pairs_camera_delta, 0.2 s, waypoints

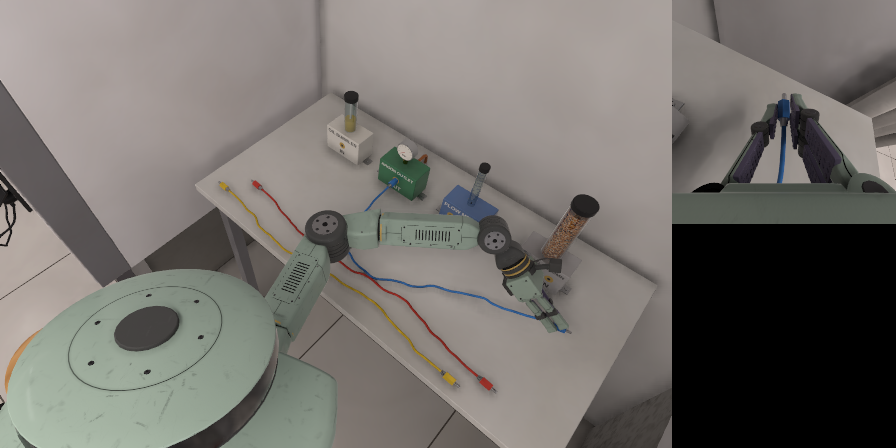R 489 213 1011, 61 78 15, -43 48 -77, 16. Base. Camera 1026, 0 -59 -80

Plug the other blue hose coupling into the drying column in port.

position x=-1 y=-26 z=-17 rotation rx=+0.0 ry=-7.7 rz=-10.6 grip=-16 | base forward=+0 left=+0 turn_left=+0.0
